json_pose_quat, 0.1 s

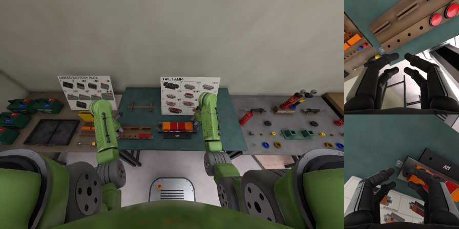R 507 -182 89, 2 1 -100, -45 89 0, 29, tips 18 -23 147, 18 23 147, -18 22 147, -18 -22 146. L 411 352 116, -8 7 -99, -52 -85 -1, 10, tips 18 13 146, 18 -13 146, -18 -13 146, -18 13 146. Base. Head 0 57. Camera 103 1 818, 54 0 -84, 0 -100 0
{"right": {"position": [0.507, -0.182, 0.089], "rotation": [0.010, -0.231, 0.973, 0.004], "gripper": 0.029, "thumb": [0.018, -0.023, 0.147], "index": [0.018, 0.023, 0.147], "middle": [-0.018, 0.022, 0.147], "ring": [-0.018, -0.022, 0.146]}, "left": {"position": [0.411, 0.352, 0.116], "rotation": [0.021, -0.962, 0.269, 0.048], "gripper": 0.010, "thumb": [0.018, 0.013, 0.146], "index": [0.018, -0.013, 0.146], "middle": [-0.018, -0.013, 0.146], "ring": [-0.018, 0.013, 0.146]}, "base": [0.000, 0.000, 0.000], "head": [-0.001, 0.993]}

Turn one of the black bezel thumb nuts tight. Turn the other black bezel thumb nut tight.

{"right": {"position": [0.505, -0.181, 0.091], "rotation": [0.011, -0.434, 0.901, 0.006], "thumb": [0.018, -0.022, 0.147]}, "left": {"position": [0.434, 0.288, 0.116], "rotation": [0.011, -0.979, 0.197, 0.039], "index": [0.018, -0.014, 0.146]}, "head": [0.000, 0.991]}
